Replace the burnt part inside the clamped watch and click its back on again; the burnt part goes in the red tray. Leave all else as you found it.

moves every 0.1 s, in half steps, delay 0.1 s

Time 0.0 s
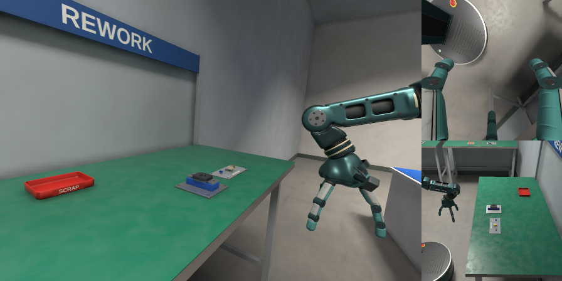C509 R579560364500600500417500556148t500416653i573542653m427542653e618476348

hold
R494498505498494504500t500506500i495497500m505497500
R485494513497484510500t500512500i490494500m510494500
R474486525494470517500t500511500i490494500m510494500
R465480532490458521500t500509500i491495500m509495500
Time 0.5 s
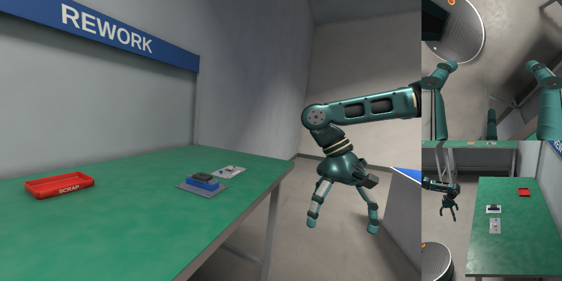C509 R574558367491600495410494542127t500428653i562536653m438536653e618476349

R465474538488448523500t500506500i491495500m509495500
R470470541488444523500t500505500i491495500m509495500
R482468542490442519500t500505500i491495500m509495500
R490466541489440515500t500507500i491495500m509495500
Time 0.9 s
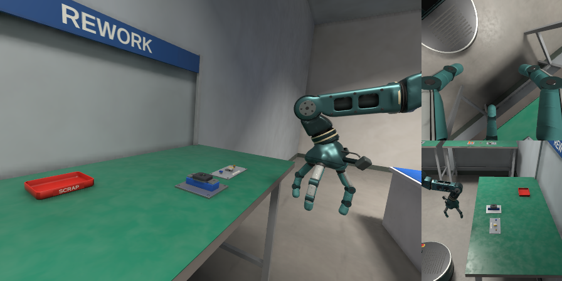C509 R569553375481597483402483509109t500434653i553530653m447530653e616475353

R500464542491438513500t500508500i490494500m510494500
R510462543491438509500t500508500i490494500m510494500
R523460546490438505500t500508500i490494500m510494500
R533458549490436501500t500508500i496498500m504498500
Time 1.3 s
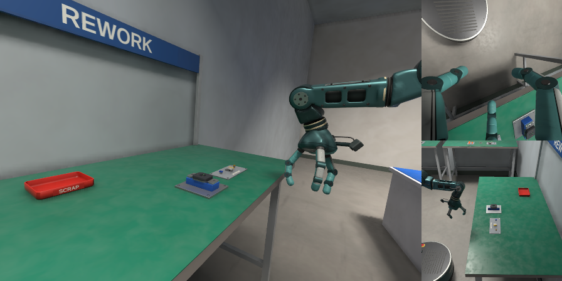C509 R571544384486593467409474466084t500444653i541524653m459524653e614474357

R543456550491436495500t500508500i495497500m505497500
R551454553491438491500t500510500
R559452553489440487500t500504499i494496498m506496498
R563452552489444485500t500517496i477487492m523487492
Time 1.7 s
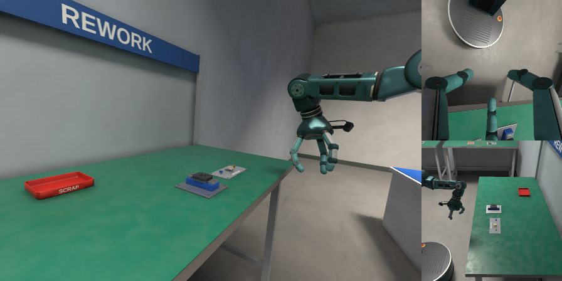C509 R582535395508591458432474432069t500455653i536521652m464521652e613472362

R555456545491454487500t500504500i501500500m499500500
R541468532493468489500t500511498i492495498m508495498
R526482518495482492500t500495501i511506503m489506503
hold
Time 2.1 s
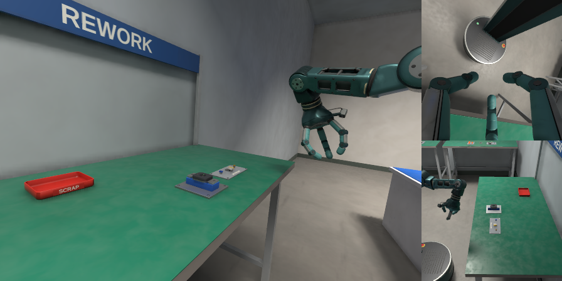C509 R592527403525587457449475418049t500465651i527516650m473516650e613472364

R502498500500498498500
Rt500498501
R498500500
B503500503
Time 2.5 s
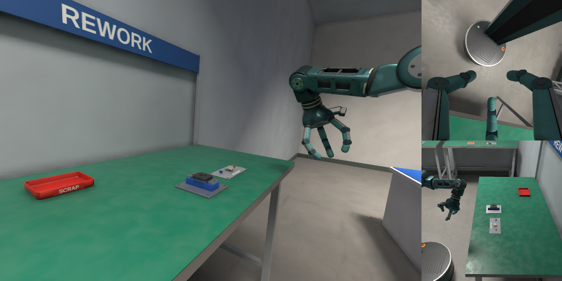C509 R592527403526587458449475417065t500459652i535520652m465520652e613472364

B512500510
B524500521
B536501532
R490504503 B546502541
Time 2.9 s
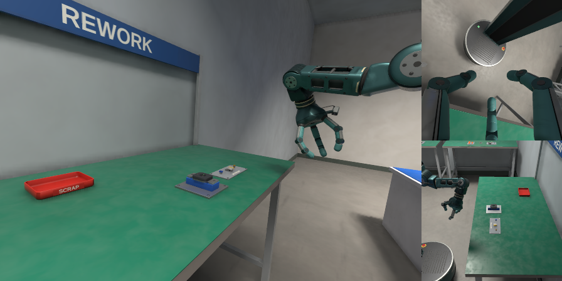C509 R578527404529587460456475414066t500459653i535520652m465520652e604472367

B555502548
B561503551
B565503556
B566504557
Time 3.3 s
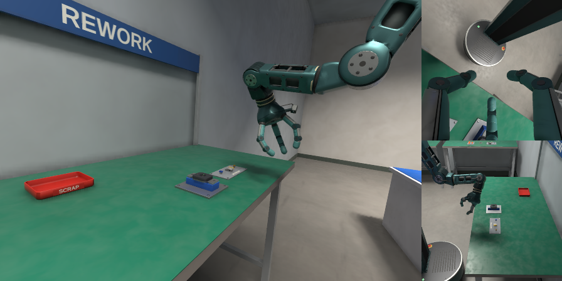C509 R543527405535587465470475408066t500459653i535520652m465520652e576472372

B565504556
B562503553
B557503547
B550502543
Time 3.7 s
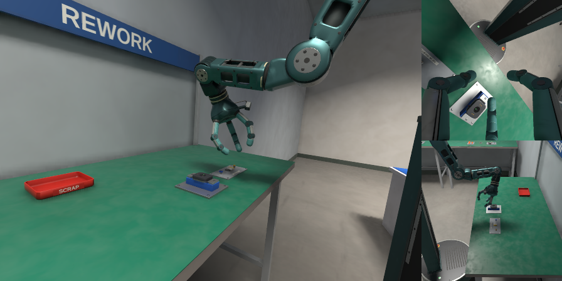C509 R510527399541586471484475404066t500459653i535520652m465520652e547472372

B540502534
B529501525
B517501514
R508498501
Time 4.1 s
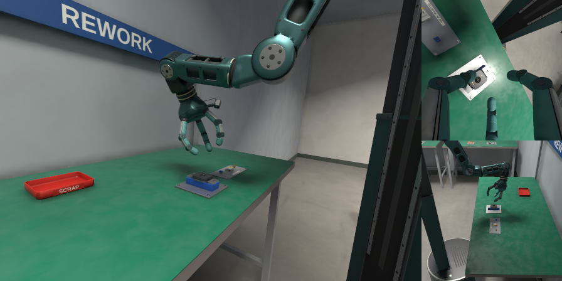C509 R496527395543586473491475404066t500459653i535520652m465520652e532471370

hold
hold
hold
hold
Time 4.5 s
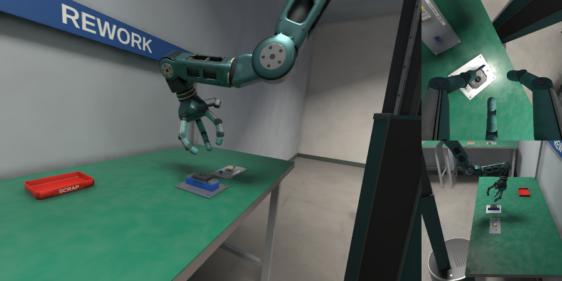C509 R498527396542587473490475404066t500459653i535520652m465520652e533472371

hold
hold
hold
R502498500
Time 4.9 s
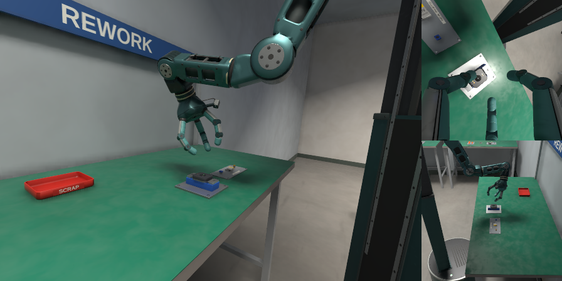C509 R497527396542587473491475404066t500459653i535520652m465520652e533472370

hold
R500502500
R498514500e500514500
R500532500e500532500
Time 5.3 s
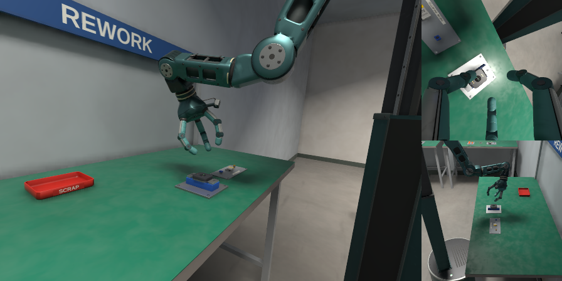C509 R497528396542587473491475404066t500459653i535520652m465520652e533472370

R500542500e500542500
R500540500e500542500
R500530500e500534500
R500516500e500518500
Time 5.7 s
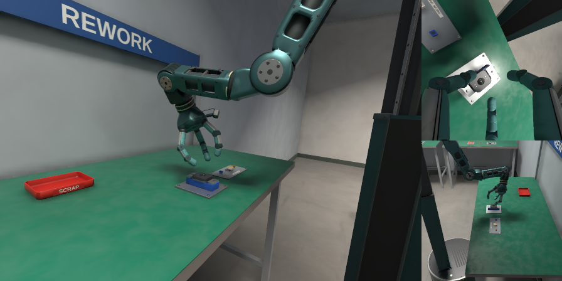C509 R497537396542587473491475404066t500459653i535520652m465520652e533481370

hold
hold
R504518496
R507536493
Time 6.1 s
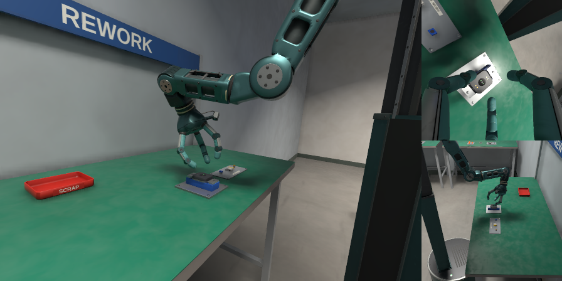C509 R497538395542587473491475404066t500459653i535520652m465520652e533482370

R507544491
R503542494
R502534496
R500524500
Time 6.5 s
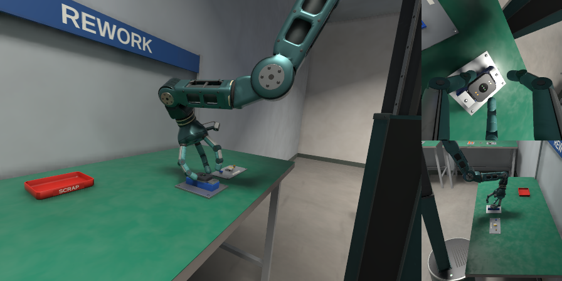C509 R498548394543586473490475404066t500459653i535520652m465520652e533482370

R500512500
R500504500
hold
Rt500503500i498499500m502499500
Rt500509500i493496500m507496500
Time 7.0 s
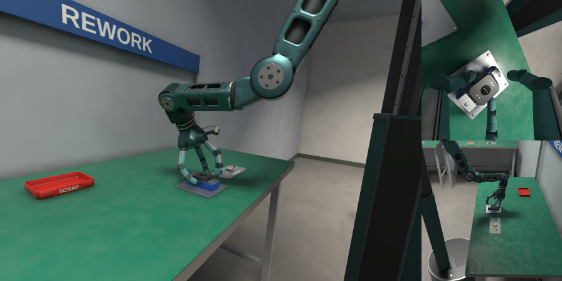C509 R498549394542587473491475404065t500459653i535520652m465520652e533482370

Rt500512500i490494500m510494500
Rt500512500i490494500m510494500
Rt500499499i490494500m504498500
Rt500508497i494496498m509495497
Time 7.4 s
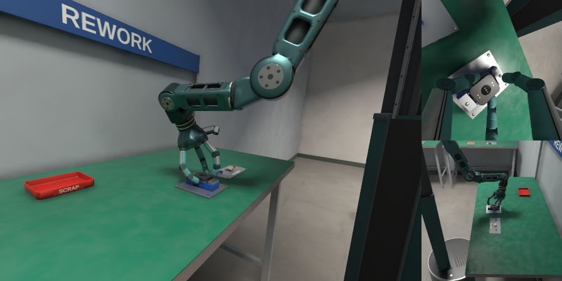C509 R498549394542587473491475404047t500466654i524514652m471517653e533482370

Rt500524490i479488488m526485487
Rt500537483i468481476m539477474
Rt500540479i469482475m543475469
Ri484491488
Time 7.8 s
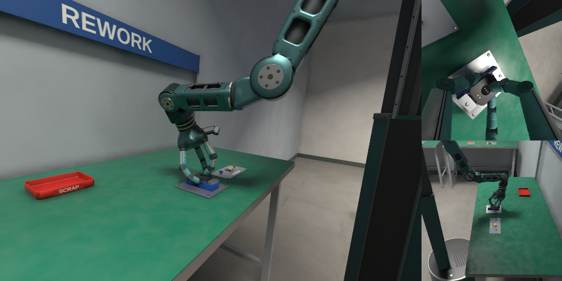C509 R498549394542587473490475404031t500468652i494496632m472516652e533482370

Rt500538480i500500503
Ri506504510
Ri505503506
Ri500500499
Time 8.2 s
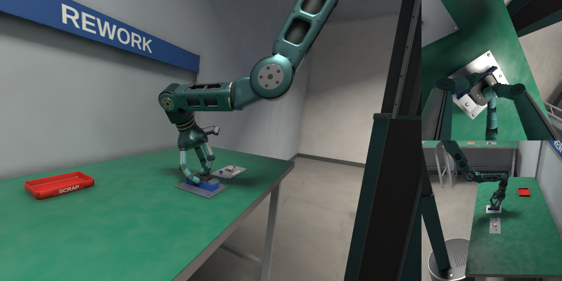C509 R498549394542587473491475404031t500468653i493496635m473516652e533482370

R502494498
R502492498
R500490498
R500486498
R500484498
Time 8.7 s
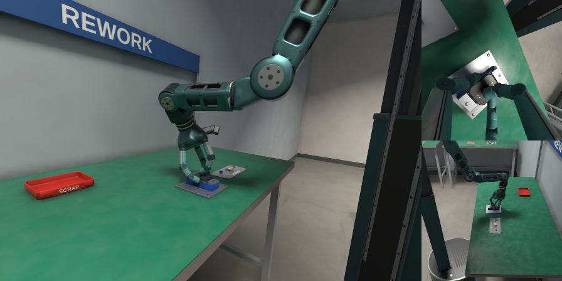C509 R498548394542587473490475404032t500468653i492496634m473516652e533482370

R502486498
R502490500i506503509
R502486500500500500500
R502484500
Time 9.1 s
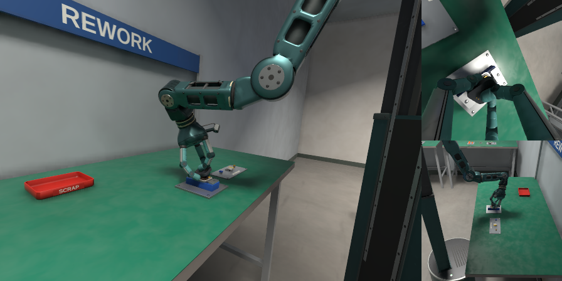C509 R498546394542587473490475404029t500472652i490494629m476514652e534482370

R502482498
R502488500t500518492i511507516m531482477
R500490500t500511496i515509519m526486482
R498490502t500512497i506504511m511493495
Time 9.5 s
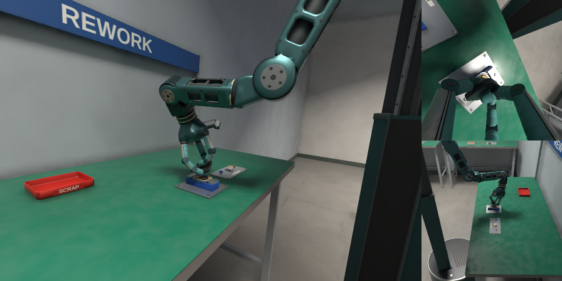C509 R498543394542587474491475404003t500488645i491495631m494503643e534482370

R500488500t500510499i510506513m507496499
R500488500t500508499i511506513m505497500
R502492500t500505499i513508513m502499500
R500494500t500502500i516509514m500500501
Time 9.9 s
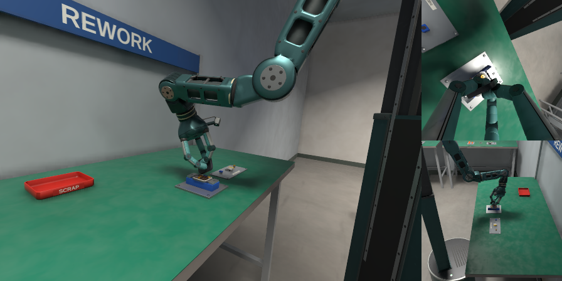C509 R498541394542587474491475404004t500488650i491495635m493504648e534482369

R500498500t500500501i519511515m498501501
Rt500499500i519511514m497502501
Rt500500499i517510511m499501500
Rt500504499i505503504m503498500
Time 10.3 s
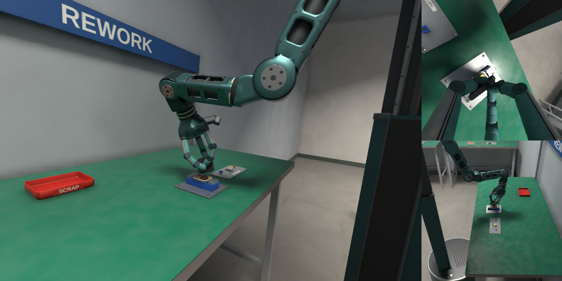C509 R498541394542587473491475404006t500486651i507504648m489506650e534482369

Rt500496501i506503502m497502501
Rt500492501i508504502m493504502
Rt500492501
hold
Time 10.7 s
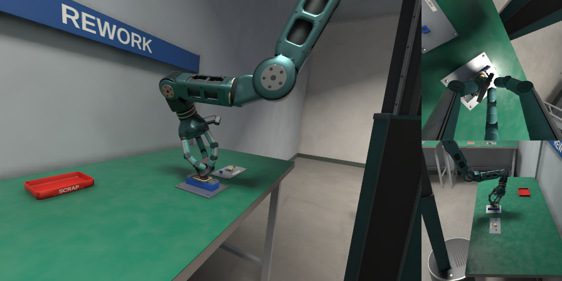C509 R498541394542587473491475404019t500481652i515509652m485509652e534482370

hold
hold
hold
hold
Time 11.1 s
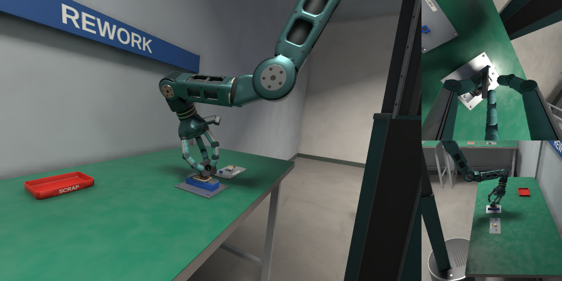C509 R498541394542587473491475404025t500479652i518510652m482510652e534482370

hold
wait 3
Rt500504500i496498500m504498500
hold
Rt500505500i496498500m504498500
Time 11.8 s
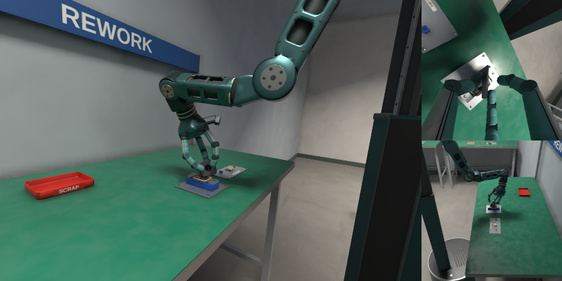C509 R498541394542587473491475404021t500481652i516509652m484509652e534482370

Rt500504500i496498500m504498500
Rt500504500i496498500m504498500
Rt500504500i496498500m504498500
Rt500505500i496498500m504497500
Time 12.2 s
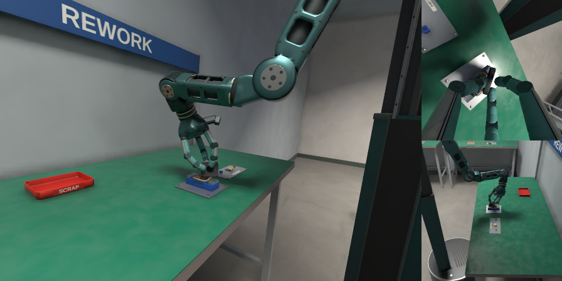C509 R498541394542587473491475404011t500486652i512507652m488507653e534482370

Rt500505500i496498500m504497500
Rt500503500i495497500m505497500
Rt500499500i500500499m506497500
Rt500504498i496498497m504497497
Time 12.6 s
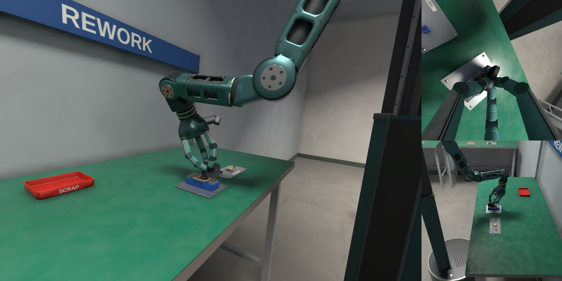C509 R498541394542587473491475404004t500489653i509505654m491505654e534482370

Rt500508496i493496495m507496494
Rm505497495
Ri494496497
Rt500506497
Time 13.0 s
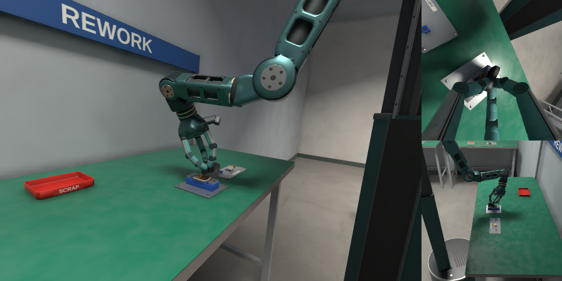C509 R498541394542587473491475404002t500490652i508504652m493504652e534482370

hold
hold
R495484490
R488472477
